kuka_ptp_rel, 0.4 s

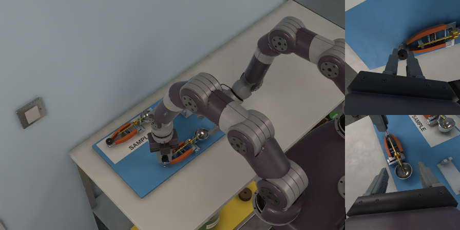R joints -8 47 30 90 103 45 17, 482 27 81, 22 73 -65, 96 -29 0, 72. L joints 5 45 23 84 0 28 143, 490 224 65, -1 0 -100, -53 -85 1, 23. Torso joints 827. Base. Camera -239 803 1446, 48 -41 -78, -68 -73 -3

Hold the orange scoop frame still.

R: PTP_REL {A1 -1.66, A2 5.51, A3 -0.17, A4 -4.91, A5 1.20, A6 -0.19, A7 0.00}
L: PTP_REL {A1 -0.02, A2 -0.04, A3 0.02, A4 0.05, A5 -0.01, A6 -0.04, A7 0.03}
L: GRIP(17.6)
